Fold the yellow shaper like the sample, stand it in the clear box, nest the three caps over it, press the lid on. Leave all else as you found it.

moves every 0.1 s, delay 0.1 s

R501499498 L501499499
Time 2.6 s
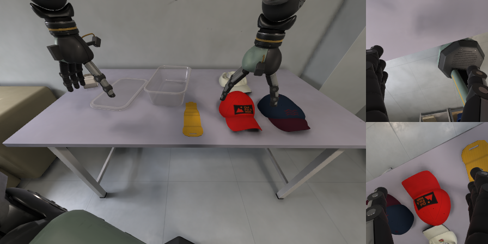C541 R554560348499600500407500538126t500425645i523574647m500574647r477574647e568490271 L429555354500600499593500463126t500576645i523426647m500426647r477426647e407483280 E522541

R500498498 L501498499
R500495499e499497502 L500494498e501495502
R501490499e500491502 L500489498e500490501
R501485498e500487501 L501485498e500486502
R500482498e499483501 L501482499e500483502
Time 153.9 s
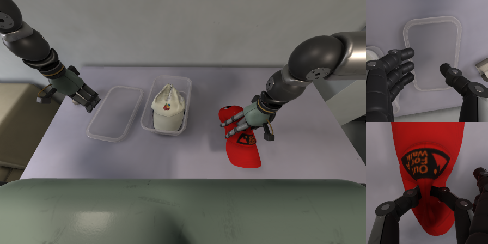C560 R562619313500600501400500493000t500489643i523577645m500506643r477587641e627524289 L407611336500600500406500534041t500530645i523472647m500472647r477472647e367526276 E500560

R473472515499502500500t500512495m500484492e471469514
R464482520500503500500e462471522
R456489524500503500500e456480529
R451494526500503500500e452489532
R450495527500504501500t500513494m500483492e451494529
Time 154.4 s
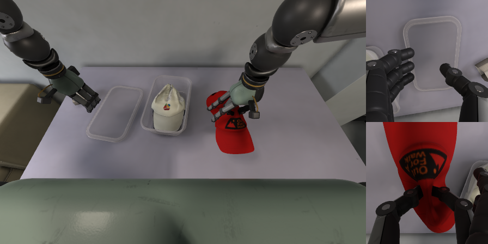C560 R545605323501600500400501497000t500489643i523577645m500506643r477587641e610508298 L407611336500600500406500534041t500530645i523472647m500472647r477472647e367526276 E500560

R451494527501504501500e452496525
R452494526501503501500e452498522
R452495525501503501500e451500519
R452495526500504501500e449502516
R452494527500504500500e448503513
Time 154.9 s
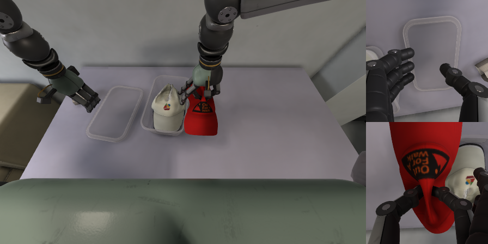C560 R518603338500600500400500504000t500489644i523577645m500506644r477587641e583505311 L407611336500600500406500534041t500530645i523472647m500472647r477472647e368526276 E500560

R452494526501504500500e446505510
R455495524501503501500e449506506
R458495523501503501500e450507503
R466495519501503501500e456507500
R473496515
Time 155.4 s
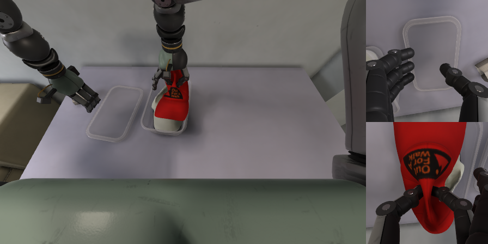C560 R490600354500600500401500511000t500489644i523577645m500506644r477587641e550508315 L407611336500600500406500534041t500530645i523472647m500472647r477472647e368526276 E500560

R482497510501501500500
R489497506500501500500
R495498502
R499499500
R502499499501500501500
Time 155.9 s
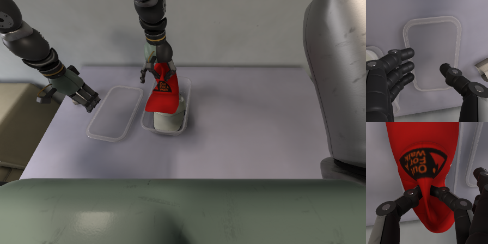C560 R482599358501600499401501513000t500489644i523577645m500506644r477587641e542510314 L407610336500600500406500534041t500530645i523472647m500472647r477472647e368526276 E500560

hold
hold
hold
hold
hold
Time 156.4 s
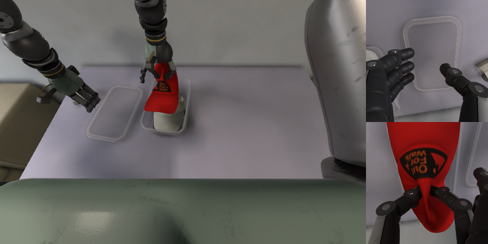C560 R482599358500600500401500513000t500489644i523577645m500506644r477587641e543510314 L407610336500600500406500534041t500530645i523472647m500472647r477472647e368526276 E500560

hold
hold
R502514499500501500500
R501529499500502500500
R501535500
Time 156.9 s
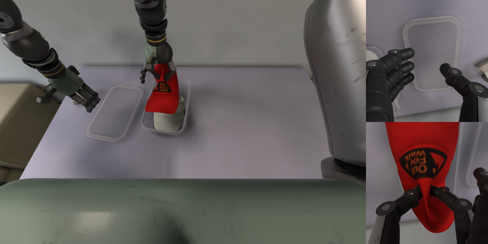C560 R482601359500600500401500513000t500489644i523577645m500506644r477587641e543511315 L407610336500600500406500534041t500530645i523472647m500472647r477472647e368526276 E500560

R501533501500501500500
R501533500500502500500
R501532499
R501533499500501500500e495518505
R501532499500502501500
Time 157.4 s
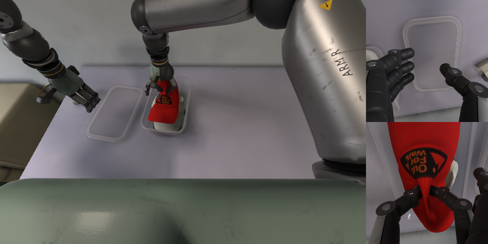C560 R482623359500600500401500517000t500489644i523577645m500506644r477588641e541524320 L407610336500600500406500534041t500530645i523472647m500472647r477472647e368526276 E500560

R500528500
R500524500
R501520500501500500500
R502516500
R501508500
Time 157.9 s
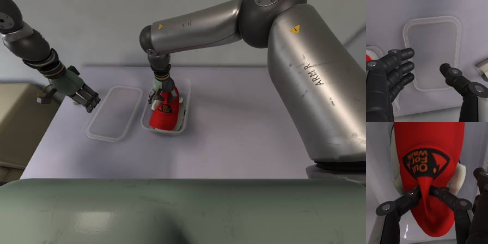C560 R482636359500600500402500518000t500489644i523577645m500506644r477587641e540532322 L407611336500600500406500534041t500530645i523472647m500472647r477472647e368526276 E500560

hold
R501499499
hold
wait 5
Rt500509496m500487494r500500499
Rt500492505i500499501m500506504r500497502
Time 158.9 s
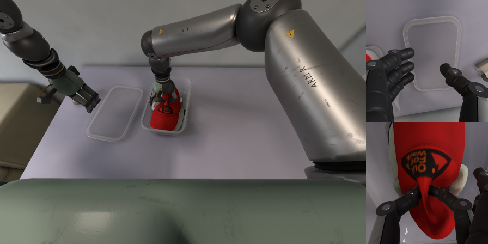C560 R482639360500600500402500518000t500489644i523577645m500506644r477587641e540534323 L407611336500600500406500534041t500530645i523472647m500472647r477472647e368526276 E500560

Rt500464508i500498501m500528508
Rt500448505i500497501m500558505r500494502
Rt500449499i500497501m500551502r500490503
Rt500462494
Rt500477494m500521495
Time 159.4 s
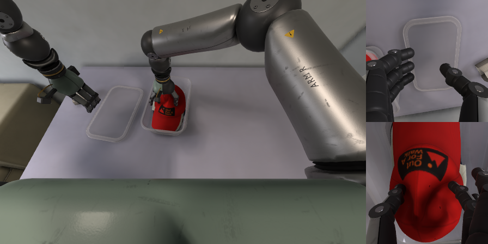C560 R482639360500600500402500518086t500448651i523575646m500552652r477578645e540534322 L407611336500600500406500534041t500530645i523472647m500472647r477472647e368526276 E500560

Rm500514496
hold
hold
hold
Rt500499499
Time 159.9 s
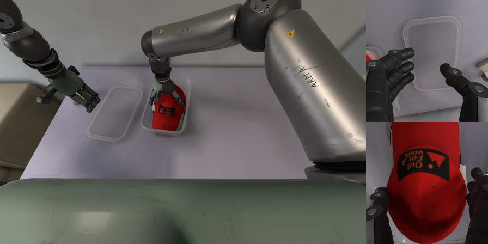C560 R482639360500600500402500518126t500426646i523574646m500573647r477574646e540534322 L407611336500600500406500534041t500530645i523472647m500472647r477472647e368526276 E500560

R501492499t500502499i500496500m500497499r500496500
R501477499t500506499i500493500m500494499r500493500
R501462499t500509500i500490500m500491500r500490500
R502452498t500510500i500490500m500490500r500490500
R502456499500492500500t500510500i500490500m500490500r500489500e497471490 L503499503500508500500
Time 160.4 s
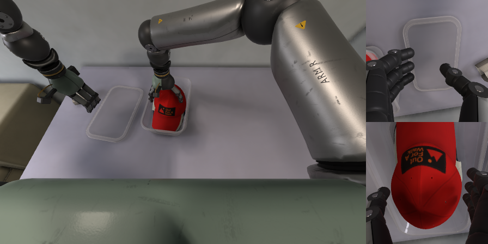C560 R482629360500600500402500518119t500431645i523567647m500567646r477567647e541528321 L407611336500600500406500534041t500530645i523472647m500472647r477472647e368526276 E500560

R502471502499476500500t500508500i500490500m500489500r500489500 L508501514500526500500
R501485505499462499500t500506500i500489500m500489500r500489500 L512502523500539500500
R502496507500457499500t500506499i500488500m500489500r500489500 L514502526500543500500e519488525
R502499507500454500500t500507499i500488500m500488500r500489500 L513502526500544500500e521488525
R502499506500454500500t500508499i500488500m500488500r500488500e494501499 L512502524500543501500e520491523
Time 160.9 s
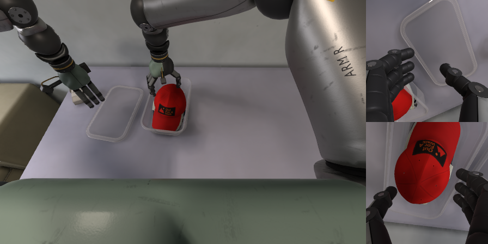C560 R482616362500600500405500468091t500442646i523551647m500551646r477550647e539516317 L411612345500600499435501576041t500530645i523472647m500472647r477472647e374522284 E500560

R502499505500454500500t500509500i500489500m500488500r500488500e496508502 L513502524501544500500e521493523
R502501506500454500500t500509500i500489500m500488500r500488500e496510503 L513502524501544500500
R502502506500453500500t500510500i500488500m500488500r500488500e496508502 L512503524501544499500
R502502505502454501500t500510500i500495500m500495500r500495500e500506503 L512504523502543497500
R502502506504455502500t500510500i500495500m500495500r500495500e505501502 L511505522504542496500e509508513
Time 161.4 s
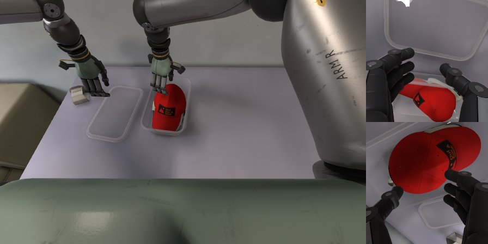C560 R483617366500600500465500406063t500453645i523534647m500534647r477533647e537518317 L418614359501600500513500599041t500530645i523472647m500472647r477472647e385518295 E500560

R503502505505455503500t500510500i500497500m500497500e511500503 L511505522504542495500e506514513
R503503505506454504500t500511500m500497500e514498503 L511505523504544494500e507515514
R503504506507454504500t500503500i500497500m500498500r500498500e514497502 L511505523505544494500e510513515
R503504507507454504500i500499500r500499500e515501504 L511506522505543494500e513512517
R502504506506455504500t500502500e514504505 L511506521504542494500e519512519
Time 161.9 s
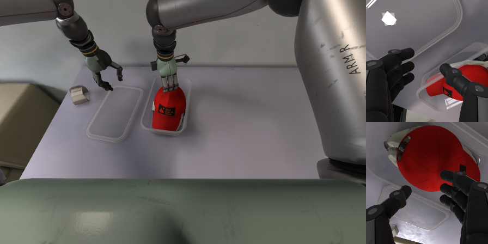C560 R483618370491599507549510413045t500466645i523529647m500529647r477528647e544516318 L424617372512599502581489558041t500530645i523472647m500472647r477472647e390523302 E500560

R503505506506455504500i500499500m500499500r500499500e513507505 L511507522504543494500e525512523
R503505506506455504500t500509498i500496499m500496499r500496499e513511506 L511506522505542494500e531510524
R503504505505462504500t500502500i500500499m500500501r500501500e510511506 L510505518504535495500
R502501502502481502500t500502500i500501500m500501500r500501500 L506501508503518498500
R501499499501495501500
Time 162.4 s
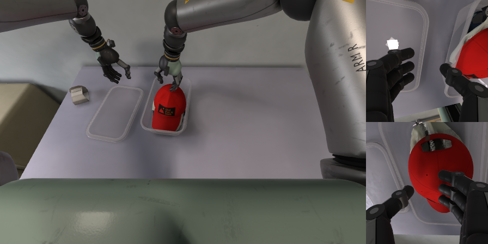C560 R484622373478597505595522477038t500470644i523526646m500526646r477526646e552519320 L429622384523597495596477486041t500530645i523472647m500472647r477472647e402528313 E500560

R499498497 L499498497
L499499498500500500500
hold
hold
L502499499
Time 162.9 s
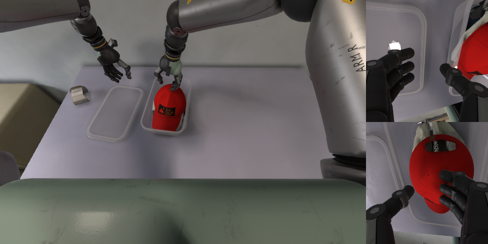C560 R484622374477597505595523481040t500470645i523528647m500528646r477527646e553519320 L429622384523597495595476481041t500530645i523472647m500472647r477472647e403528314 E500560

hold
hold
L501499497
hold
hold
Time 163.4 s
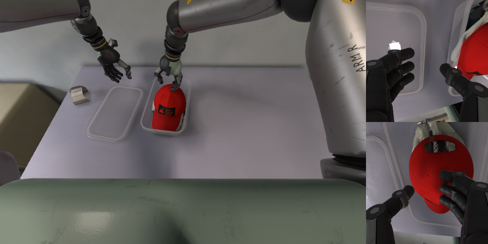C560 R484622374477597505595523481040t500470645i523528647m500528646r477527646e552519320 L429622384523597495595477481041t500530645i523472647m500472647r477472647e403528313 E500560

L501498499
hold
B498506500
B495518500
B491532500
B487544500
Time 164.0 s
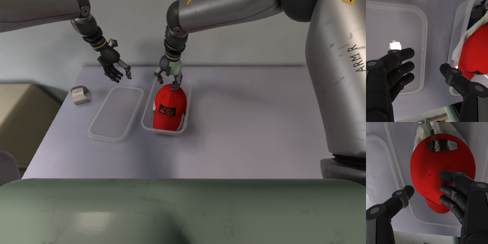C560 R483622373476597504595524481040t500470645i523528647m500528646r477528646e548519319 L428621384522597495596477481041t500530645i523472647m500472647r477472647e398528312 E500560

B485552501
B484555501
B484555501
B485551500
B487545500
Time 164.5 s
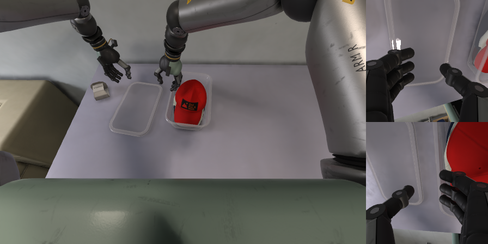C560 R484622374477597505595523481040t500470645i523528647m500528646r477528646e553519321 L429622384523597496595476481041t500530645i523472647m500472647r477472647e404528314 E500560

B490534500
L503499499 B494522501
hold
hold
hold
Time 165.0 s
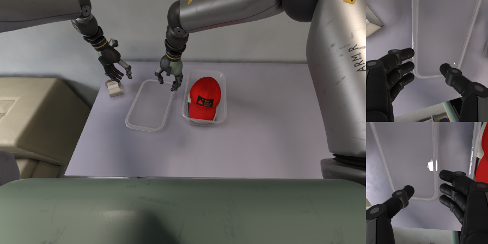C560 R485622374478597505595523481040t500470645i523528647m500528646r477528646e555519321 L430622385523597496595476481041t500530645i523472647m500472647r477472647e405528314 E500560

hold
hold
hold
hold
hold
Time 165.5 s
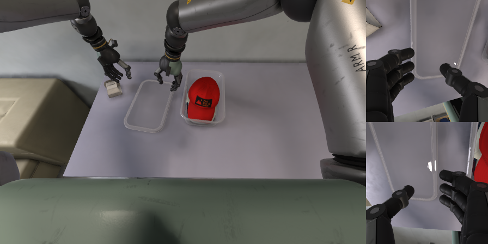C560 R484622374477597505595523481040t500470645i523528647m500528646r477528646e553519320 L429622384523597495595476481041t500530645i523472647m500472647r477472647e403528313 E500560

hold
hold
R498516499 L500516498
R494532499e491527508 L499533498
R493539499e491536510 L499540498
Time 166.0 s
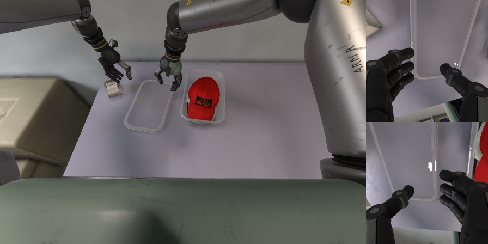C560 R483627374477597505595523481040t500470645i523528647m500528646r477528646e550525322 L429627384523597495595477481041t500530645i523472647m500472647r477472647e402532315 E500560

R494538500 L500539499
R496536499 L501536498
R498534498e494534505 L501534498
R500533499 L501533498
R501531500 L501531499
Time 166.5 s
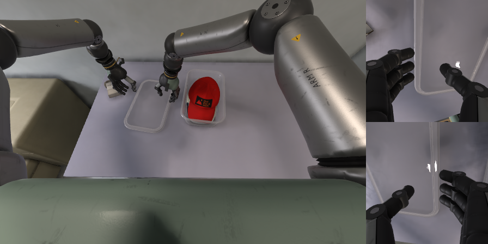C560 R480647374477597504595523481040t500470645i523528647m500528646r477528646e548542325 L429648384523597495595476481041t500530645i523472647m500472647r477472647e404544317 E500560

R500527499e494527501 L501528499
R501524499e495526501 L501524499
R501519499e494520500 L501518498
R500514499 L502513498
R497507499 L504507498
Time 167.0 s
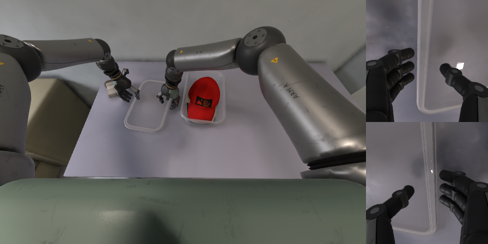C560 R480661374477597504595523481040t500470645i523528647m500528646r477528646e545552325 L429661383523597495595476481041t500530645i523472647m500472647r477472647e407552319 E500560

R495501500 L507502498
R494499500e492510497 L509500497
R494499500e491511498 L508499497
R496499499e493506498 L506498497
R497499498500499501500m500498500e495505500 Li500502500m500502500r500502500
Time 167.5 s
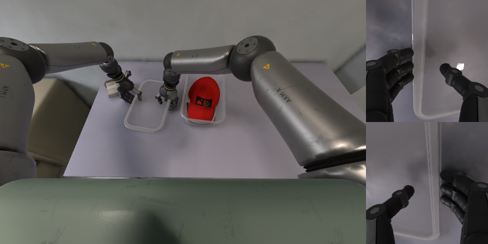C560 R477663375478597505595523481042t500470645i523529647m500530647r477530647e543555325 L431663383523597496596477481042t500530645i523470647m500470647r477470647e407553319 E500560

Ri500497500r500497500 Li500504500m500504500
Rm500496500 Lr500504500
R499498499r500496500 L504498498i500505499m500505499r500505499
R499490499i500496499 L504490498i500506499m500505499
R498481499i500495499m500495499r500495499 L504481498m500506499r500506499
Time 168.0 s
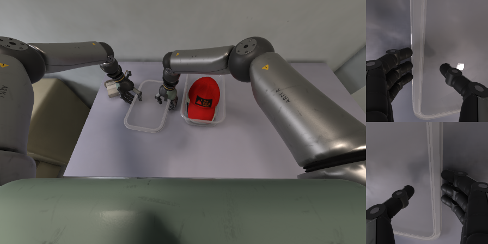C560 R477662374478597504596523481043t500470645i523531647m500531647r477531647e542556324 L431663383522597496596477482043t500530645i523469647m500469647r477470647e407553319 E500560

R498472498m500494499r500494499 L504471498i500506499m500506499
R498466497i500494499 L504466498i500507499m500506499r500506499
R498459498m500494499r500494499 L504459498m500506499
R498454499i500494499m500493499r500493499 L505455498i500507499m500506499r500506499
R498452499i500493499 L505452498m500506499
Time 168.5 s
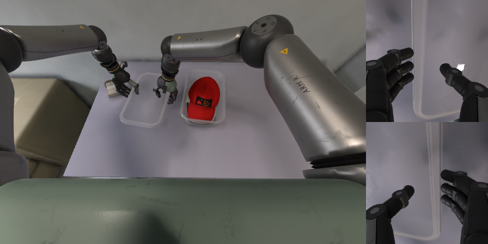C560 R477643375478597505596523481042t500470645i523530647m500530647r477530647e547542325 L431643383522597496596477482042t500530645i523471647m500471647r477471647e403540316 E500560

R500453498 L506453497m500507499r500506499
R507458498m500493498r500493498 L514458498i500507499
R517467498r500493498 L524468497r500506499
R532479500500499501500i500494498m500493498 L539479498500500499500i500507498
R543489500i500494498r500493499 L551489498500499499500
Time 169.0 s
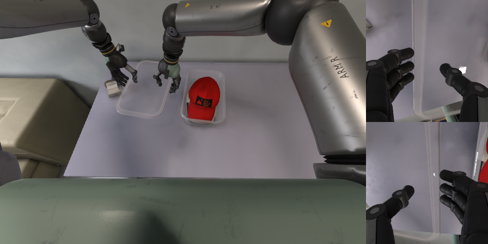C560 R484625375478597505596523481040t500470645i523528647m500528646r477528646e554531324 L437626383522597496596477482041t500530645i523471647m500472647r477472647e403530314 E500560

R549494500500498501500m500494499 L557494498i500507498
R550495500 L558496497
R550496500 L558496497500500499500m500506498r500506499
R549496500500498501500i500495499 L558496497500499499500
R550496500 L559497497500499499500i500507499
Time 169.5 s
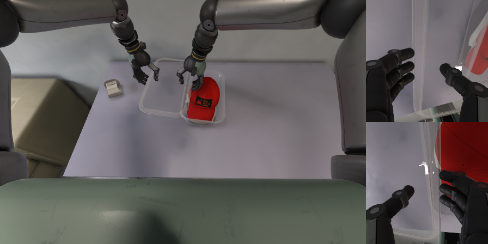C560 R514623375478597504596523483040t500470645i523528646m500528646r477528647e581526321 L468623383522597496596478484040t500530645i523472646m500472646r477472647e417530320 E500560

R550496499 L558497497m500506499
R551496500500498501500 L559497496500500499500
R551496500i500495500e527495487 L559496496500499499500
R550496500 L559496497
R546497500500499500500e524504489 L555497497
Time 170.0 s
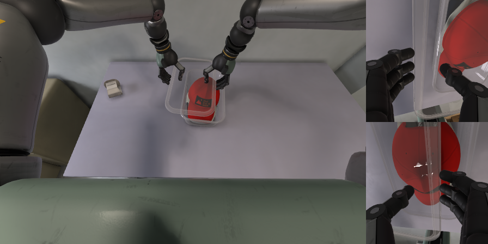C560 R540622376477597503596523485040t500470645i523528646m500528646r477528647e596524314 L493622382522598497597478486040t500530645i523472646m500472646r477472647e432531324 E500560

R533501500e518511494 L542502497500500499500
R518506499500499501500 L527507497
R505506500 L515508497500500498500
R497504500 L506505498
Rm500494499 Lr500505498
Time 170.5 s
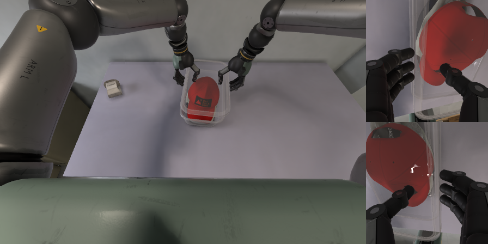C560 R555625376477597503596523486040t500470645i523528647m500528647r477528647e605527310 L508625382522598497597478487040t500530645i523472647m500472646r477472647e447534325 E500560

R495499499
hold
Lr500505499
Ri500495498 L504499497
hold
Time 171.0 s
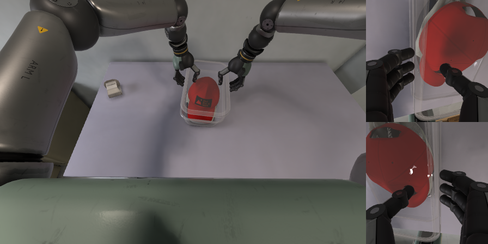C560 R555626376477597503596523486040t500470645i523528647m500528647r477528647e605528311 L508626383522597497597478487040t500530645i523472647m500472646r477472646e447535325 E500560

R494501498501499501500r500493498 L502502496
R492508497501499502500 L501507494501501500500
R491513496502500503500 L500512494501501501500
R491515496502500503500i500495499m500494499 L500513494501501501500r500505500
R491515495501499503500 L500513494501500501500
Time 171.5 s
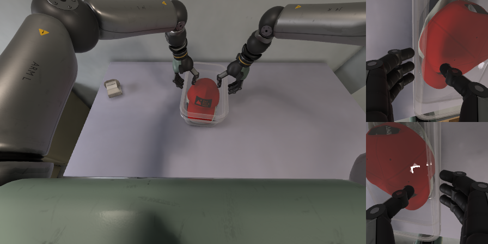C560 R554630375476597504596525486040t500470645i523528646m500528647r477528646e606530310 L507630382520598498597479487040t500530645i523472647m500472646r477472646e446536325 E500560

R491514496 L500512494501500501500
R492512497501500502500i500495500 L501511495501501500500
R493510498 L503510496
R495507501 L504507499
R495503504 L504502502
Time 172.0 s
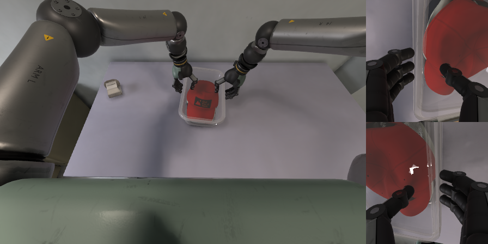C560 R553638374474596505595527486040t500470645i523528647m500528646r477527646e608535311 L506636380518598499597482487040t500530645i523472647m500472646r477472647e445539326 E500560

R493502505 L503500504
R490502504r500495500 L500500503r500506499
R489502503 L499501500m500506500
R489502502500499500500m500496500 L499504500499501497500
R491503501499499498500i500497499r500496500 L501506500498501496500
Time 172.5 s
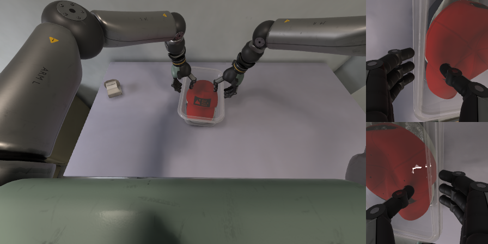C560 R551638376474597505596526486039t500470645i523527646m500527646r477527646e605536313 L504637383519598499597481486040t500530645i523472647m500472647r477472647e446540326 E500560

R492505500 L502506499498500496500m500506499r500505499
R492505500499499500500i500497500m500496500r500496501 L503505499
Li500506499
Rm500496500 L504502498500501498500m500505499
Ri500497500m500496500 Li500505499
